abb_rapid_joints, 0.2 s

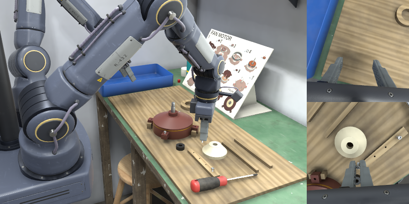R joints 0 43 8 94 146 -51 70, 504 -170 78, 0 0 -100, -65 -76 0, 8. L joints 14 13 5 128 110 -19 58, 436 291 135, 47 7 -88, 15 -99 0, 59. Torso joints 513. Base. Camera 9 -875 568, 38 83 -41, 91 -42 0
T_ROB_R: MoveAbsJ [0.2,42.7,8.2,93.7,146.5,-51.3,69.6], vmax, fine, tool0;
T_ROB_R: g_MoveTo 7.8;
T_ROB_L: MoveAbsJ [14.5,12.7,5.3,127.6,109.8,-18.7,57.6], vmax, fine, tool0;
T_ROB_L: g_MoveTo 59.3;
Set_torso [512.9];
Set_base [0.0,0.0,0.0];

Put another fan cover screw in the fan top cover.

T_ROB_R: MoveAbsJ [-4.5,47.2,10.6,86.7,146.4,-56.1,72.7], vmax, fine, tool0;
T_ROB_R: g_MoveTo 0.0;
T_ROB_L: MoveAbsJ [14.5,12.6,5.4,127.6,110.1,-18.7,57.3], vmax, fine, tool0;
Set_base [0.1,0.0,0.0];
